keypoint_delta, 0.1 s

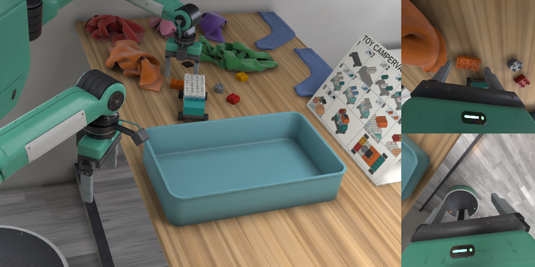R -128 799 949, 0 100 0, -28 0 -96, 110. L 34 978 1724, 0 100 0, 99 0 -15, 80. Base. Camera 1025, 6 57 82, 99 -10 0

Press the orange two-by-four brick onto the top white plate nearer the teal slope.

R500500500 L500502500500500501500500500 B500500500
